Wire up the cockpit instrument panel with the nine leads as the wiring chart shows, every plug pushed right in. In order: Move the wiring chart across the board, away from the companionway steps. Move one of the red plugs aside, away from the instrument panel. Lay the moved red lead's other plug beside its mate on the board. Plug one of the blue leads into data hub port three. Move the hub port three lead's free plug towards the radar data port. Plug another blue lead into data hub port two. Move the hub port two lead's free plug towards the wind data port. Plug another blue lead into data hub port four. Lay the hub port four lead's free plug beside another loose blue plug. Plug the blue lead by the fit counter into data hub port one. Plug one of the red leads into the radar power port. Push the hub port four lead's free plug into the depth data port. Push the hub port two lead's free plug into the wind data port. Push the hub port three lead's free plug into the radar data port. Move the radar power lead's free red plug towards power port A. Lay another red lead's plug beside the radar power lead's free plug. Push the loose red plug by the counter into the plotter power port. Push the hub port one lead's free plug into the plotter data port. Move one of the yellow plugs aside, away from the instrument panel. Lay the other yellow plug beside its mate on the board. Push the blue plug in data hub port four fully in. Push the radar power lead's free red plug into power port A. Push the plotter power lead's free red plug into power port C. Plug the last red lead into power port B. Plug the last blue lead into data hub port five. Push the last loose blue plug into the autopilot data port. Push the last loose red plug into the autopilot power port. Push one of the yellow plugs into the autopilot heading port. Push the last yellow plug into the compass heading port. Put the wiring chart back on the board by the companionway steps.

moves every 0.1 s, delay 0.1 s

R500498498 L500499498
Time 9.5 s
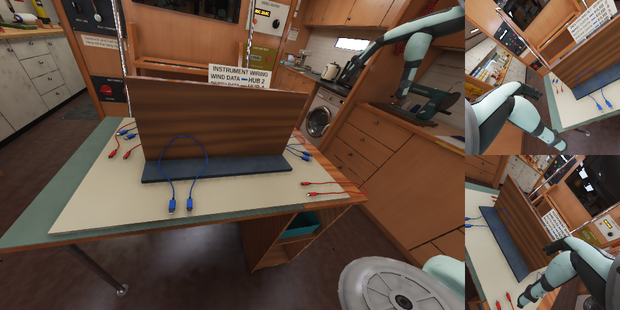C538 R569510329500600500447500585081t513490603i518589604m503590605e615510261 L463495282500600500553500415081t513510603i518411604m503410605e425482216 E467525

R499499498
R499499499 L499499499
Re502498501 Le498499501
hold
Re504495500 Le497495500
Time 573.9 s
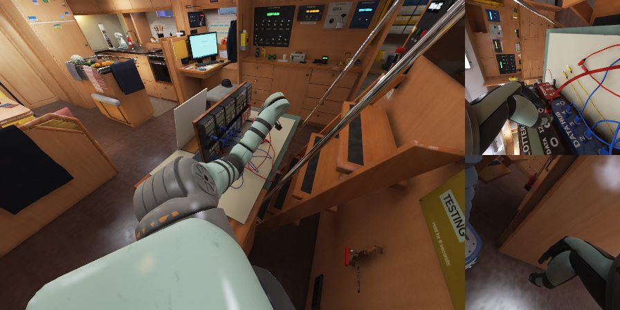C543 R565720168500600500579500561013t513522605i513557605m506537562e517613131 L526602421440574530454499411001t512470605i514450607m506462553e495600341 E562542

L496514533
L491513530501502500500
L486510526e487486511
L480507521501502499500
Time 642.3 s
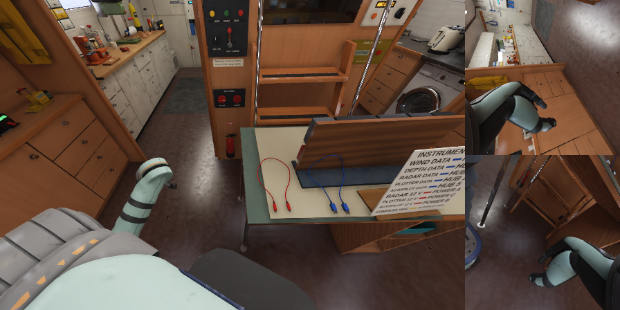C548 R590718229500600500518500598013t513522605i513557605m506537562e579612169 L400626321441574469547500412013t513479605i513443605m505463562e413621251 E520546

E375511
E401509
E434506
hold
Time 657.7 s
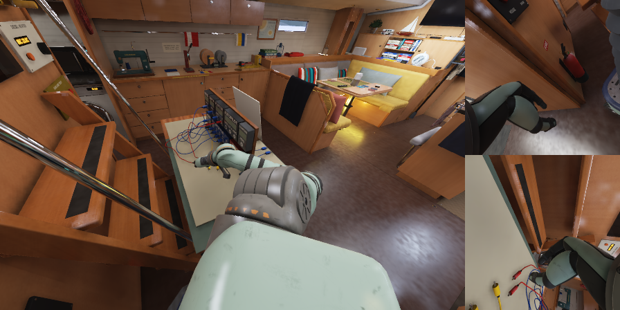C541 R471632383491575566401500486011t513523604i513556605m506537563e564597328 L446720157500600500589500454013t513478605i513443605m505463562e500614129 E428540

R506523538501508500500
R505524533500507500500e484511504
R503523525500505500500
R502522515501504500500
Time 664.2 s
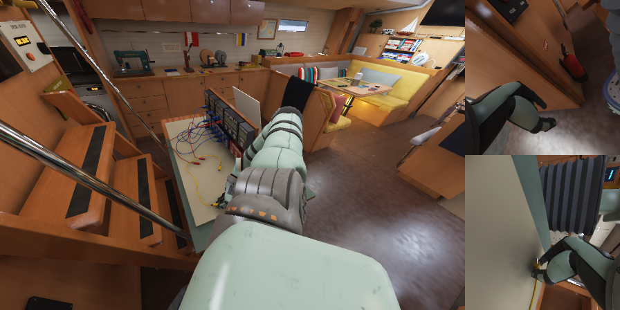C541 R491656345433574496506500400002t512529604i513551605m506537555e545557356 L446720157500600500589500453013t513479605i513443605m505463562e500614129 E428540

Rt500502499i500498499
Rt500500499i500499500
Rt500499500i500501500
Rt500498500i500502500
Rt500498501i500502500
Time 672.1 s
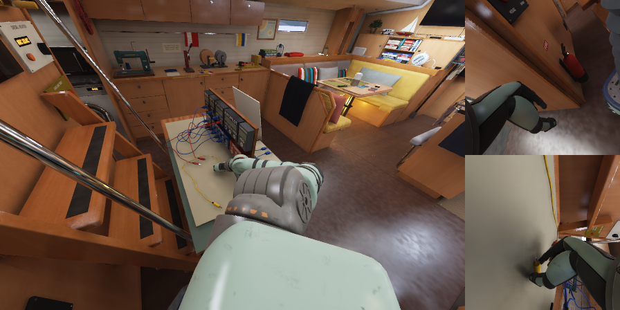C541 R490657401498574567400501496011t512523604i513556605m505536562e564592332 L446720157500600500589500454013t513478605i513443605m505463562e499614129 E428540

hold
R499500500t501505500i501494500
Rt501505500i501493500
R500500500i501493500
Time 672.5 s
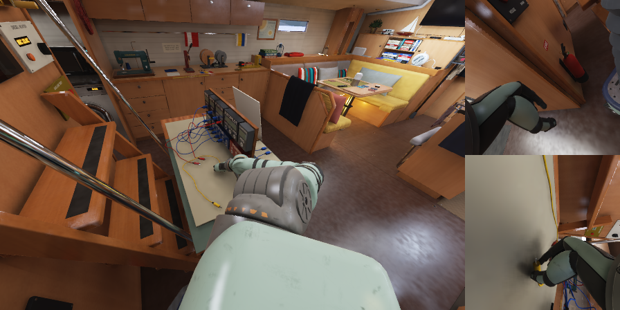C541 R490657401497574567400500496006t512527605i512554606m505536562e564591333 L446720157500600500589500454013t513479605i513443605m505463562e500614130 E428540

Rt500499500i501491499
Ri501490499
Rt500504499i501492498
Rt501509498i502488496m500500498
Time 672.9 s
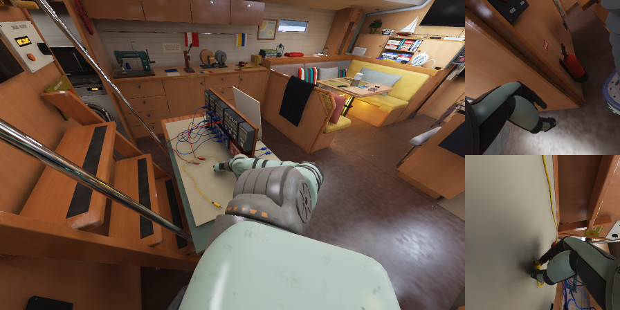C541 R490657401497574567400500496003t512528605i513552607m505536562e564591333 L446720157500600500589500454013t513478605i513443605m505463562e500614130 E428540

Rt502513496i503485494m500500497
Rt501513496i502488495
Rm500500497
Rt501512496m500500497
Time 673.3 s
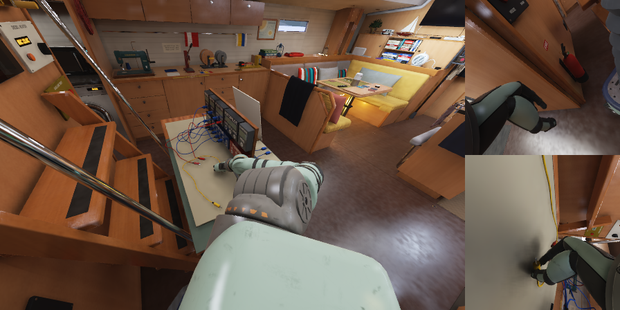C541 R490657401497574567400500496001t513529605i513549607m505536560e564591333 L446720157500600500589500454013t513479605i513443605m505463562e500614130 E428540

Ri502486495
hold
Rm500500497
Re500505496
Re499515489
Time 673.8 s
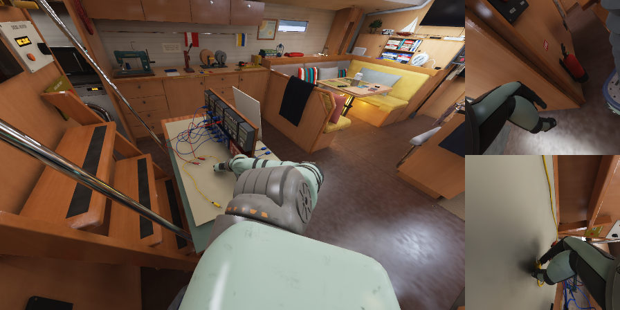C541 R490657401497575567400500496001t512530604i513550606m505536557e564591333 L446720157500600500589500454013t513479605i513443605m505463562e500614130 E428540

Rm500501498e496526480
Re490535473
Re483539469
R500500501e476541468
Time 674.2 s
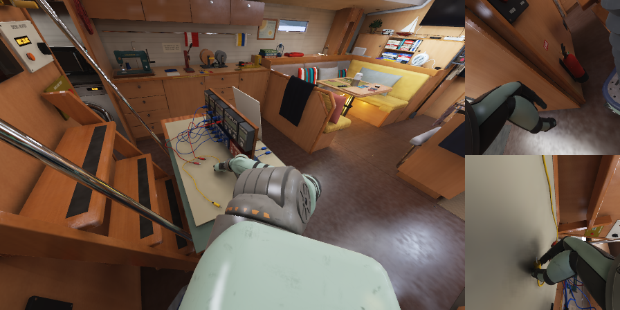C541 R490657401497575566400500496001t512530604i513550606m506537554e562601325 L446720157500600500589500454013t513479605i513443605m505463562e500614129 E428540

Re468541468
R500500500e463536471
R500498500e476520483
R500495499e495504496
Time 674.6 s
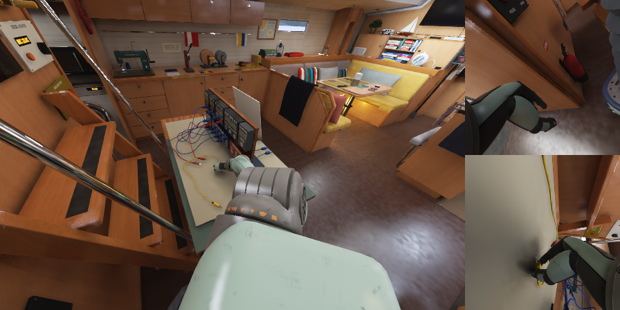C541 R490657401497575566400500495001t512530604i513550606m506537553e550618312 L446720157500600500589500454013t513479605i513443605m505463562e500614129 E428540

R499487498t501509497i502488496m500500499
R498479497t501506498i501492497
R496474495t501505499i501493498m500500501
R495470492m500500502
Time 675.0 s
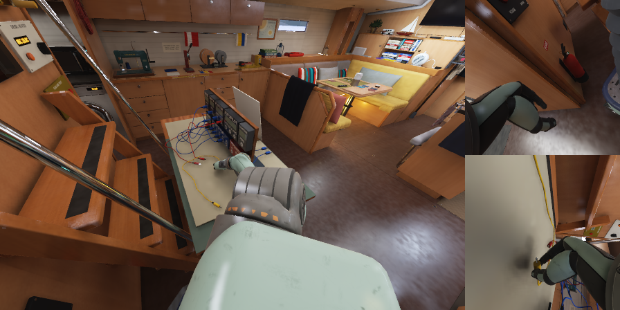C541 R490652400497575566400500496002t512529604i513550606m506538553e550618311 L446720157500600500589500454013t513479605i513443605m505463562e500614129 E428540

R494471486500499500500t501507498i501493498
R494475480500497500500t501508497i501491497e508498494
R495480474500495500500t501509497i501490497
R495483469500494500500t501510497i502489496m500500499
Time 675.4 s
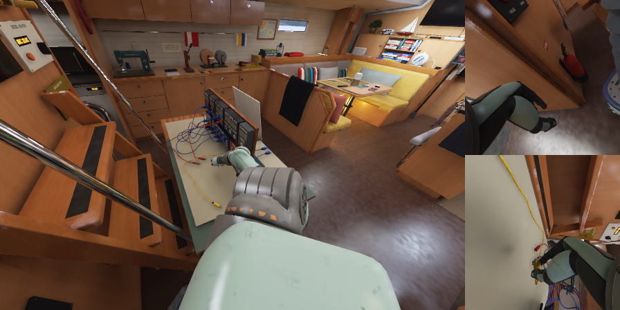C541 R488641395497575567400501495002t513529605i513550606m506537555e553617310 L446720157500600500589500454013t513479605i513443605m505463562e500614129 E428540

R495486466500494500500t501511497i502488496
R495488465500493500500t501512496i502487495m500500498e512497482
R497489465500492500500t502513496i502488496e513495483
R498491467499490500500e516492486
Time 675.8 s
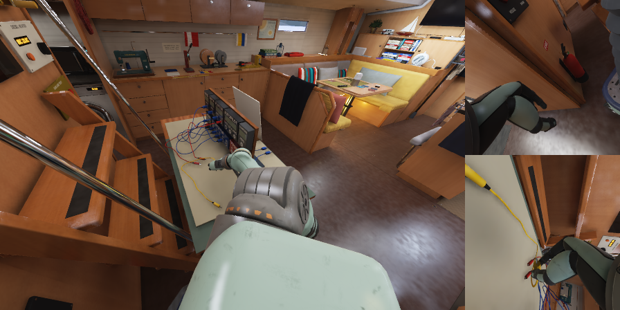C541 R486634379491574566401501485002t513529604i513549606m506538554e559615303 L446720157500600500589500454013t513479605i513443605m505463562e500614129 E428540

R503497471499485501500
R508502476499480501500
R513507481499476500500e525478501
R516510485500473500500e517484502
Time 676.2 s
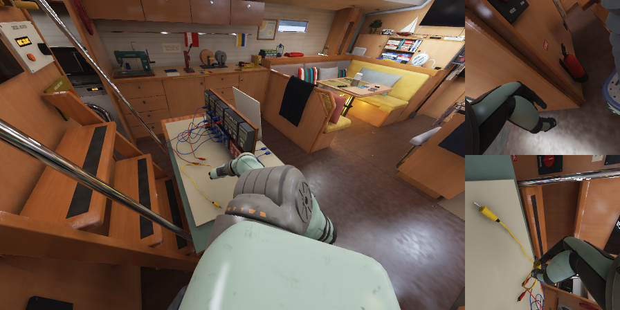C541 R487633366476574562407500464002t513529604i513549606m506538553e568609299 L446720157500600500589500453013t513479605i513443605m505463562e499614130 E428540

R517512486500472500500e513486505
R517512487499472500500e511485510
R517511487499472500500e508486513
R516511487499471500500
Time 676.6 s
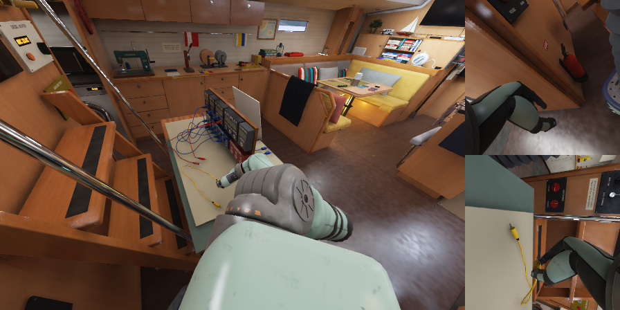C541 R493637359456575550425501434002t513529604i513549606m506538553e574602301 L446720157500600500589500454013t513479605i513443605m505463562e500614129 E428540

R516512486499471500500
R516512487500472500500
R516512487500472500500
R515511488499473500500
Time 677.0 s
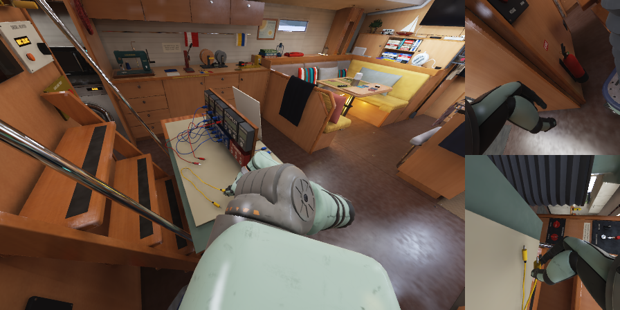C541 R501643352438575524465500407002t513529604i513549606m506538553e576597307 L446720157500600500589500453013t513479605i513443605m505463562e499614129 E428540

R512511491499478500500
R508512494500484500500
R505513497500490499500t501511496i502489496
R502513500500495499500t501510497i502490497
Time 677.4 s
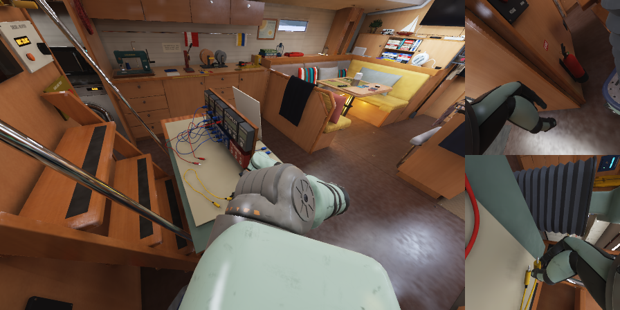C541 R506648346433574502497500400002t513529604i513549606m506538553e575595314 L446720157500600500589500453013t513479605i513443605m505463562e499614129 E428540

R500513502t500507498i501493498
R500512502t500506498m500500501
R500508501m500500502
R499505501m500500503
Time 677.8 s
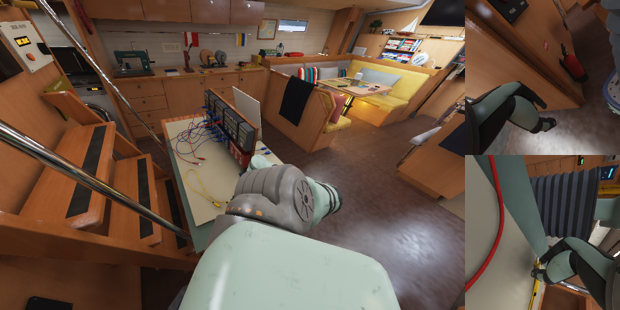C541 R507655347433574499501500400002t513529604i513550606m506538553e572597316 L446720157500600500589500454013t513479605i513443605m505463562e499614129 E428540

hold
hold
hold
Rt500504499i501496499
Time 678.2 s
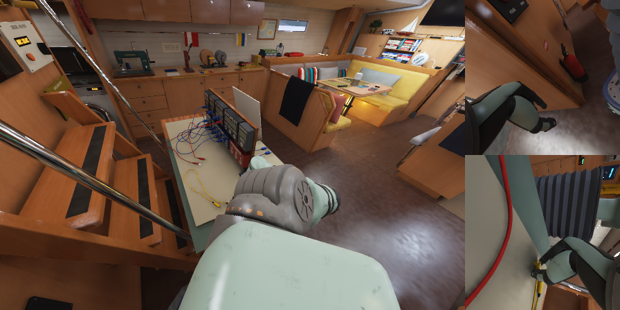C541 R507656347433575499501500400002t513529604i513550606m506537556e572598316 L446720157500600500589500453013t513479605i513443605m505463562e499614129 E428540

Rt500501500i500499500
Rt500499500i500501500
Rt500498500i500501500
Rt500498500i500502500
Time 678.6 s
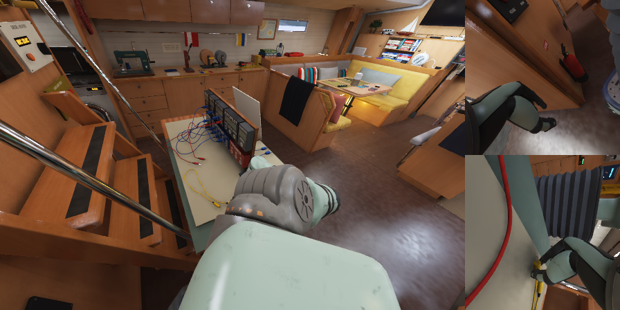C541 R507656347433575499501500400004t513528605i513551606m506538556e572598316 L446720157500600500589500454013t513479605i513443605m505463562e499614129 E428540

Rt500497500i499503500
Rt500494500i499506499m500500502
Rt500496500i500504499m500499503
Rt500498500m500499504
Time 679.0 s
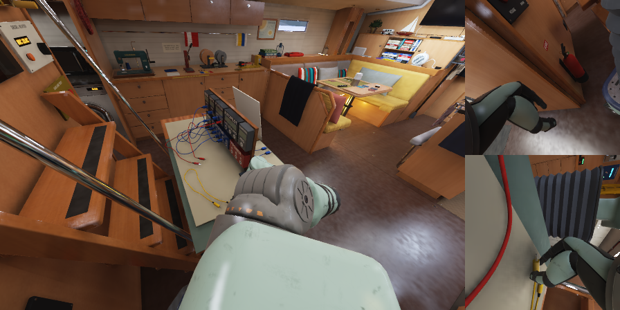C541 R507656347433575499501500400009t513525605i512554606m506538556e572598316 L446720157500600500589500454013t513479605i513443605m505463562e499614129 E428540

hold
R499495500m500499503
R499488500m500500502
R499479500
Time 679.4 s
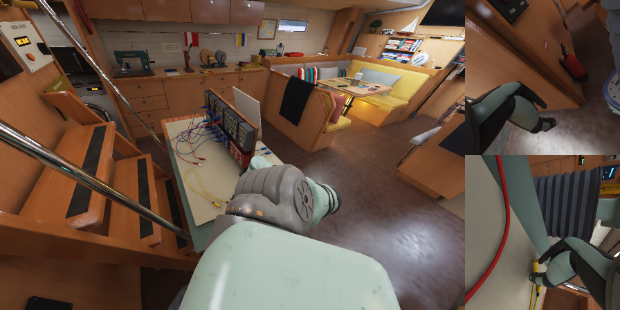C541 R507655347434575499501500400011t513523605i513557605m506536561e572598316 L446720157500600500589500454013t513479605i513443605m505463562e499614129 E428540

R498470500500502500500m499501501
R496469503500507500500i500499500
R491475506500514500500
R486482510500522501500
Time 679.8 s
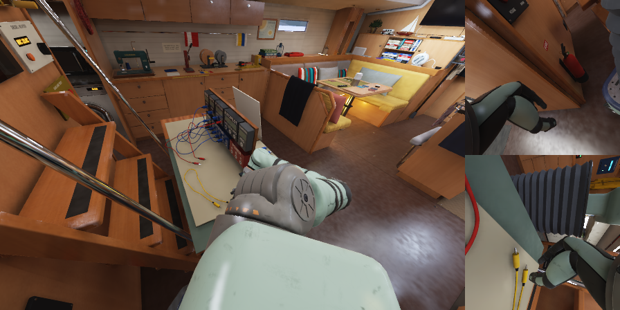C541 R506644348434575505493500400011t513523605i513557606m505537562e576592316 L446720157500600500589500454013t513479605i513443605m505463562e499614129 E428540

R483487512500527501500
R483489513500529500500
R482490514500530501500
R481490514500530501500e495517478
